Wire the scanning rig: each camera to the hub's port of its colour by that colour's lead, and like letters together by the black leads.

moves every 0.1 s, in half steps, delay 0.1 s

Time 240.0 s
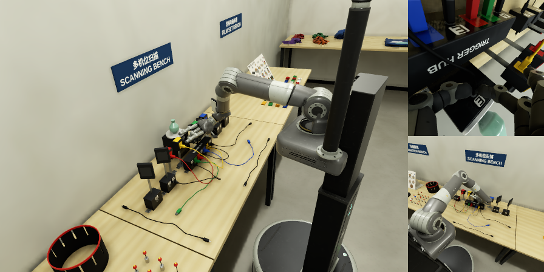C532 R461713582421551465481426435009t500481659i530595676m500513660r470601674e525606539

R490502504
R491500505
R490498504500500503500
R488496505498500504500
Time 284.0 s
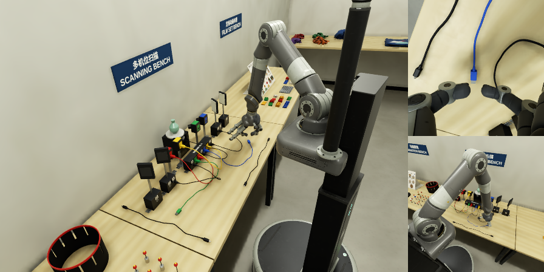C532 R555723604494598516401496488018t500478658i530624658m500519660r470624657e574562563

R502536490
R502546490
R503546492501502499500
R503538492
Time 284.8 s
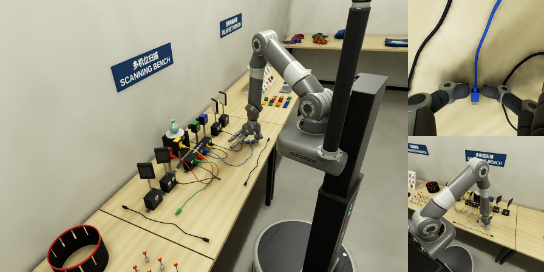C532 R556737602495598517401497489018t500478658i530624658m500519660r470624657e567573568

Rm500495500
Rt500503500m500495500
Rt500503500m500495500
Rm500495500
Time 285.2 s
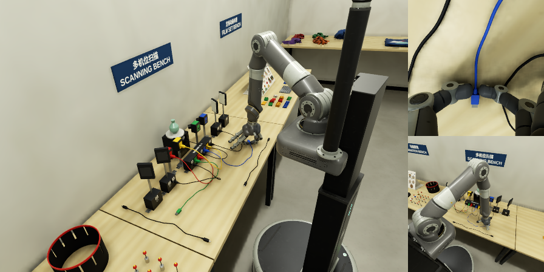C532 R556738602495598517401497489007t500483657i530623659m500513660r470624657e567574568

Rt500503501m500495500
Rt500503501
Rt500501499m500497498
Rt500502499i500500499m500495497r500498502
R500502500i500499501r500496503
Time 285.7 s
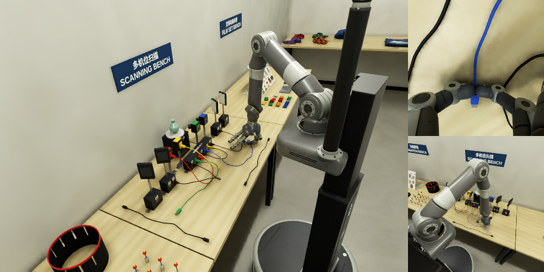C532 R556738602495598517401497489000t500486658i530623659m500509660r470624657e567574568

R500494500i500499501m500495498
R500484500r500497502
R500464500i500499501r500496503
R497442500t500503499i500498501r500495504
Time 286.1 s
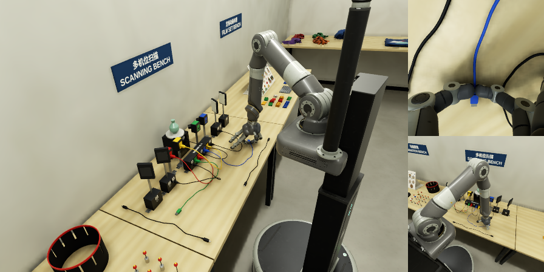C532 R556737602495598517401496489000t500485657i530621660m500508660r470620661e567573568

R489422502500498500500i500497502r500495504
R476412506500496500500m500495498r500495503
R451422515504482499500i500495504r500497502
R429442520507464499500i500496503r500499501
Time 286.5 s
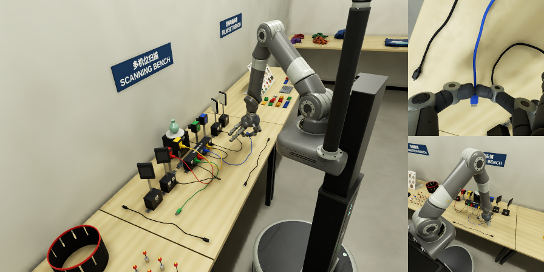C532 R553720602494598517401496487000t500486658i530618663m500508660r470614665e573560560

R414462522509454497500r500501499
R413470527511448498500i500499500r500502499
R414474525511446500500i500501499e494504500
R416474524510446502500i500502499r500502499
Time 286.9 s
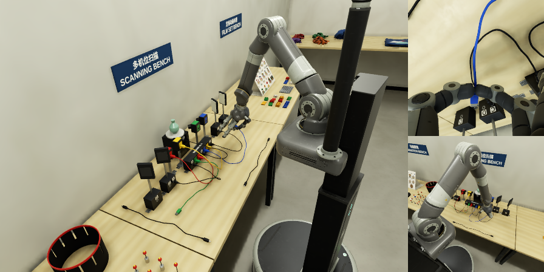C532 R535710608489597521411500455000t500486658i530614666m500508660r470614665e571556555

R413474524511446503500i500502499
R413476527510448505500
R418484527508456506500
R431492526507468504500
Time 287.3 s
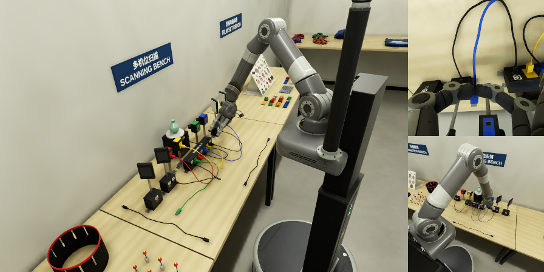C532 R516704613479595522437504422000t500486658i530616664m500508660r470616664e573559559

R447502519504482504500
R464508514501492501500
R484506509
R497502503500500503500
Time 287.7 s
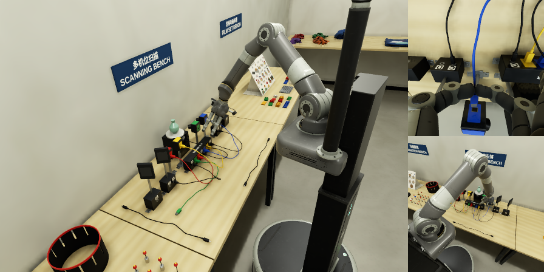C532 R503704618473594521451506413000t500486658i530616664m500508660r470616664e573564564

Ri500498501r500498501
Rr500497502
Ri500497502r500497502
hold
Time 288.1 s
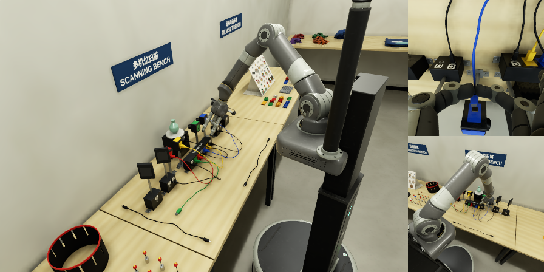C532 R503705618472594521451505413000t500486658i530614665m500508660r470614665e573565565

R499500499
hold
R499500499
hold
